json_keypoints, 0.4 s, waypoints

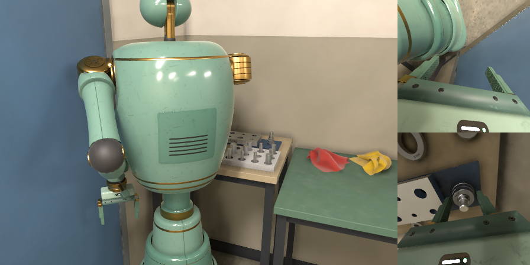R 619 -255 899, 8 -6 -100, 64 77 0, 60. L 33 205 775, 0 0 -100, 0 100 0, 110. Base. Camera -1053 256 1448, 90 -29 -31, -31 -95 0
{"right": {"points": [610.3, -247.4, 1018.7, 594.0, -285.4, 899.2, 645.0, -224.3, 899.3]}, "left": {"points": [33.8, 205.5, 894.6, 33.5, 270.4, 774.6, 33.2, 140.4, 774.6]}, "base": [0.0, 0.0, 0.000]}

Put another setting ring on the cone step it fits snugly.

{"right": {"points": [608.2, -246.7, 1028.7, 592.5, -284.2, 909.2, 642.6, -224.3, 909.4]}, "left": {"points": [33.5, 205.8, 893.8, 34.2, 270.1, 773.4, 33.1, 140.1, 774.2]}, "base": [-0.2, -0.3, 0.000]}
